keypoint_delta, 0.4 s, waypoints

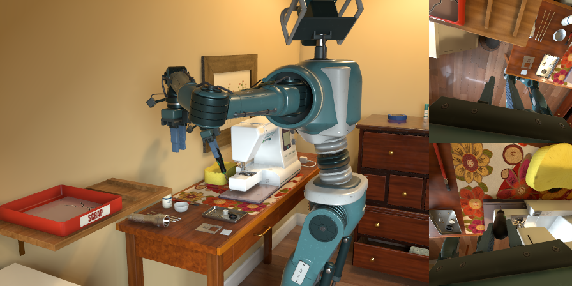R 4 437 1814, 33 95 2, 19 -9 98, 25. L -112 287 1286, 0 100 1, 48 0 88, 24. Base. Camera 1382, 0 21 98, 100 2 0

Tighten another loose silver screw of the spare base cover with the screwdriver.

R503502502490502535507498465 L500500500502501505498501497 B500500500
